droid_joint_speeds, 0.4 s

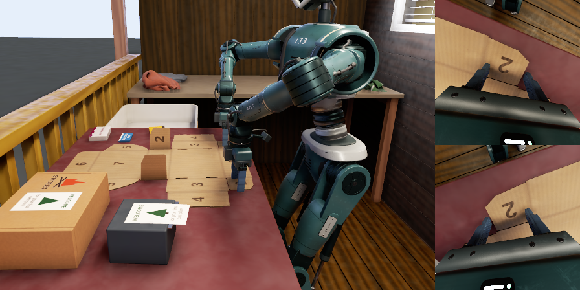R joints 84 53 -116 129 66 -65 89, 313 -182 15, 2 7 -100, 14 99 7, 73. L joints 90 54 -122 126 71 -61 79, 330 197 15, 1 -7 -100, -4 100 -7, 73. Torso joints 448. Base. Camera 523 1174 476, -12 -94 -33, -99 13 1

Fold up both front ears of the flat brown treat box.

[0.02, -0.14, 0.13, -0.54, 1.10, -0.15, -0.76, 0.36, -0.03, -0.21, 0.15, -0.57, 1.10, -0.28, -0.76, 0.36, 0.000, 0.000, 0.000, 0.000]
